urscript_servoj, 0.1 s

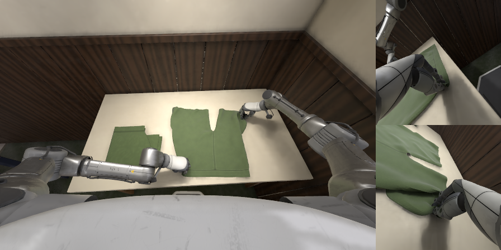R joints 37 46 -44 61 96 -51 -63, 665 -379 19, 0 0 -100, 50 87 0, 0, tips 17 44 135, 27 58 136, 6 57 134, -11 53 131. L joints 29 46 -93 120 18 -26 11, 305 22 20, 1 -17 -99, -4 98 -17, 0, tips 17 -42 135, 26 -54 136, 3 -51 135, -12 -51 131. Torso joints 857. Base. Camera 124 0 762, 54 0 -84, 1 -100 0
servoj([0.6425, 0.8024, -0.7738, 1.0640, 1.6777, -0.8927, -1.0975]) # right
rq_move(255) # right
set_thumb([0.017, 0.044, 0.135]) # right
set_index([0.027, 0.058, 0.136]) # right
set_middle([0.006, 0.057, 0.134]) # right
set_ring([-0.011, 0.053, 0.131]) # right
servoj([0.5036, 0.7981, -1.6186, 2.0891, 0.3140, -0.4576, 0.1932]) # left
rq_move(255) # left
set_thumb([0.017, -0.042, 0.135]) # left
set_index([0.026, -0.054, 0.136]) # left
set_middle([0.003, -0.051, 0.135]) # left
set_ring([-0.012, -0.051, 0.131]) # left
set_torso([0.857])
set_base([0.000, 0.000, 0.0000])

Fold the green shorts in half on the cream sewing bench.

servoj([0.6476, 0.8242, -0.7911, 1.1090, 1.6503, -0.8999, -1.0503]) # right
rq_move(254) # right
set_thumb([0.022, 0.083, 0.114]) # right
set_index([0.020, 0.036, 0.126]) # right
set_middle([0.006, 0.047, 0.129]) # right
set_ring([-0.011, 0.052, 0.131]) # right
servoj([0.5019, 0.7981, -1.6179, 2.0898, 0.3121, -0.4588, 0.1935]) # left
set_thumb([0.022, -0.082, 0.114]) # left
set_index([0.019, -0.031, 0.124]) # left
set_middle([0.006, -0.041, 0.129]) # left
set_ring([-0.012, -0.052, 0.131]) # left
set_base([0.000, 0.000, 0.0001])
